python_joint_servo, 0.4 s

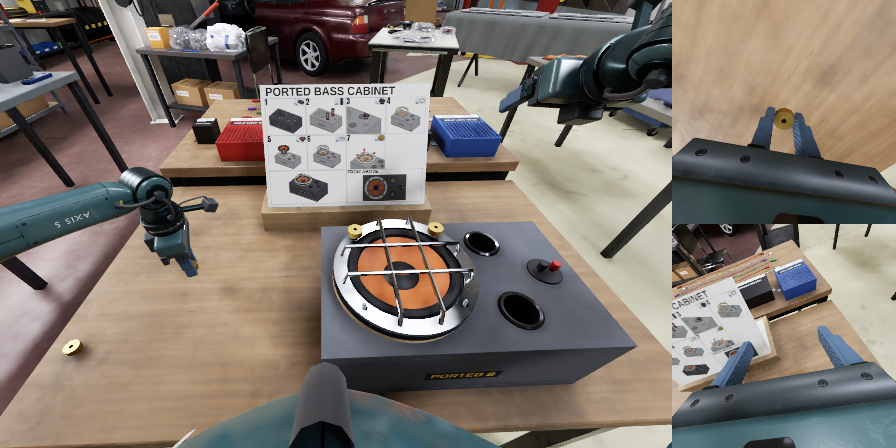R joints 122 70 -105 114 -120 66 61, 555 -347 377, 82 -12 -56, -16 -99 -2, 90. L joints 76 51 -89 85 -98 79 -34, 508 306 58, 0 0 -100, -93 -36 0, 26. Torso joints 383. Base. Head -2 43. Camera 112 -3 537, 74 -3 -68, -4 -100 0
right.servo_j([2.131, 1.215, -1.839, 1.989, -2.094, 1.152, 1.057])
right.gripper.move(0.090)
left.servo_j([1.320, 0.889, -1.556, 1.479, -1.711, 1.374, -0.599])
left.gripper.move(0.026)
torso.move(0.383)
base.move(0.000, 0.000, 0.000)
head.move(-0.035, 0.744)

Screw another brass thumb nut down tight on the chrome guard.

left.servo_j([1.376, 0.871, -1.514, 1.731, -1.704, 1.493, -0.046])
left.gripper.move(0.016)
